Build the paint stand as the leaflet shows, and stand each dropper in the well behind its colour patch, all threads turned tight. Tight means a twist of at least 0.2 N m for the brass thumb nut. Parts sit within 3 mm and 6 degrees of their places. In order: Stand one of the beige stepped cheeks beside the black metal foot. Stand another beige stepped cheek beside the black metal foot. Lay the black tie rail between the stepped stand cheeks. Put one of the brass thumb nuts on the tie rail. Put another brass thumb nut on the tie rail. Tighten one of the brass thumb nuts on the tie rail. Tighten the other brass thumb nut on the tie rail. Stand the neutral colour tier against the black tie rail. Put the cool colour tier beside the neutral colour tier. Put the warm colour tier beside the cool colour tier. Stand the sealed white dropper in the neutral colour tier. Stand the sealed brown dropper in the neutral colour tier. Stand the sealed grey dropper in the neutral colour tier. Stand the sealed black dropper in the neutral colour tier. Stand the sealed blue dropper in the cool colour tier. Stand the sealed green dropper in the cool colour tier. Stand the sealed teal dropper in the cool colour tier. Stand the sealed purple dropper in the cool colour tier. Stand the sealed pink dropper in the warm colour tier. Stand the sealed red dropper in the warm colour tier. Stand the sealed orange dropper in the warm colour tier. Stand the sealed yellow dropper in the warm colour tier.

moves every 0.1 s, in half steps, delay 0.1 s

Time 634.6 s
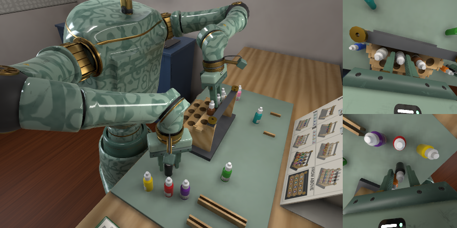C539 R504620338500600500402500478025e445539308 L545601391519597487447499415036e569542462

R498500499500500500494
R500496500 L499494502
R499480502500498500500 L499474502
R501458504 L501448504502500501500
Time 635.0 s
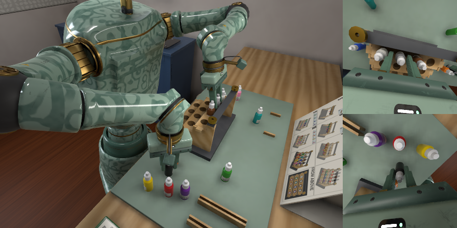C539 R504620338500600500402500478024e444539307 L545601391519597487447499415036e569542463

R506432508500496500500 L503422516
R512414514500490500500 L511412531503500505500e495452536
R524406531500480500500 L526436558507500511500e508476563
R540412548500468500500 L538474585510500516500
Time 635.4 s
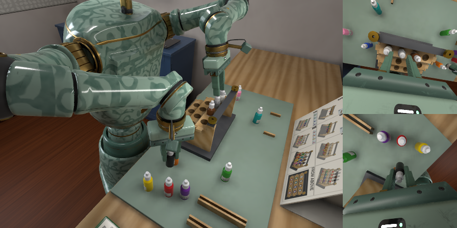C539 R505610339500600500403500476024e443532309 L546589393518598488447500415036e567533467

R557436566500456500500 L544512595511500518500
R572458579500446500500 L543538591512500516500
R576474584500440500500 L538562579510500514500
R576480586501440498500 L531580568508500513500
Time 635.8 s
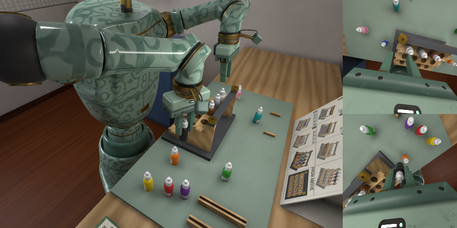C539 R517593352500600500415500447024e456524316 L555587412507600495447499415036e571536485

R564490576501448498500 L523582555507500511500
R552498562501458498500 L517572541505500506500e506556535
R534506540501472498500 L509552524503500503500
R519512520501484498500 L505532512
